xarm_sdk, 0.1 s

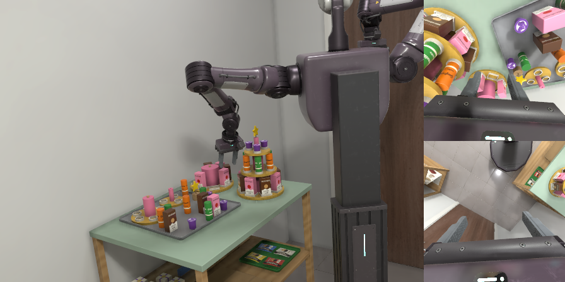R 375 -237 522, 0 0 -100, 0 100 0, 110. L 288 431 185, 33 15 -93, -40 92 0, 53. Base. Camera -1534 467 730, 97 1 -23, -1 -99 -10
right.set_servo_cartesian([374.7, -236.8, 521.7, -180.0, -0.1, 179.9])
right.set_gripper_position(850)
left.set_servo_cartesian([288.1, 430.7, 185.3, 179.8, 20.9, -156.6])
left.set_gripper_position(407)
base.move(0.0, 0.0, 0.0)

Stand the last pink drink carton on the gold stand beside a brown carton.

right.set_servo_cartesian([374.8, -236.9, 521.7, -179.9, -0.1, 179.9])
left.set_servo_cartesian([244.6, 452.8, 162.5, 179.9, 21.9, -148.1])
